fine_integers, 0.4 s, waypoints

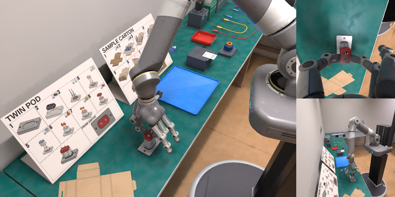R 489 132 78, -8 3 -100, -96 25 8, 26, tips 0 -26 157, 30 103 172, 0 23 160, -30 103 172. Camera 289 750 880, 23 -69 -68, -95 -31 -1
48865,13166,7822,18893,-24546,-1059,2573,0,-2627,15746,3034,10303,17203,0,2276,15978,-3034,10300,17211

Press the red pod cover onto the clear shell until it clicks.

48991,13147,7324,18803,-24434,-1272,1030,0,-1818,15480,3034,9985,17477,0,1076,15478,-3034,9590,17552
